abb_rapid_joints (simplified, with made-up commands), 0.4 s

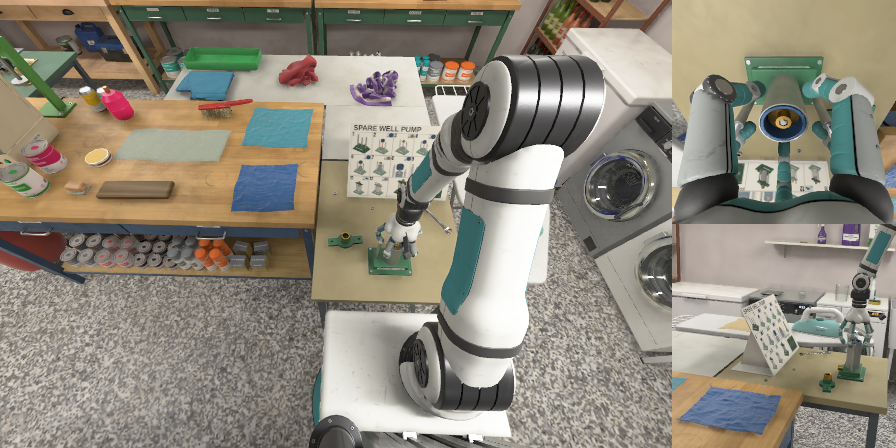R joints -1 29 130 -1 21 -35, 446 5 145, 0 -1 -100, 81 59 -1, 79, tips 0 -47 147, 45 -14 147, 28 38 147, -28 39 147, -45 -15 147. Torso joints 865. Base. Camera 12 189 938, 54 2 -84, 3 -100 0
MoveAbsJ [-0.8,29.3,130.1,-0.7,20.8,-34.7], v10, fine, tool0;
g_MoveTo 78.7;
Set_thumb [0.0,-47.0,146.7];
Set_index [44.9,-14.3,146.9];
Set_middle [27.8,38.4,147.1];
Set_ring [-27.7,38.6,146.9];
Set_little [-44.7,-14.5,146.7];
Set_torso [865.4];
Set_base [0.0,0.0,0.0];

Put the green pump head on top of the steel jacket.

MoveAbsJ [-1.7,22.8,130.6,-0.7,26.8,-31.9], v150, fine, tool0;
g_MoveTo 57.9;
Set_thumb [0.0,-37.9,146.7];
Set_index [35.0,-10.9,146.9];
Set_middle [21.7,29.9,147.1];
Set_ring [-21.7,29.1,147.0];
Set_little [-34.3,-11.3,146.8];
Set_base [-0.1,-0.2,0.0];
